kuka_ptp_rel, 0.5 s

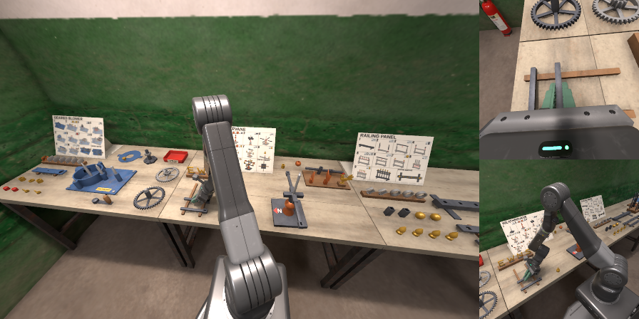R joints -27 53 94 75 38 53, 440 325 32, 0 67 -74, 100 0 0, 12. Torso joints 421. Base. Head 7 38. Camera -82 12 736, 79 10 -61, 12 -99 0

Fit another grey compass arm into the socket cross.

PTP_REL {A1 -1.73, A2 -13.38, A3 1.38, A4 -12.62, A5 3.45, A6 18.10}
GRIP(0.0)
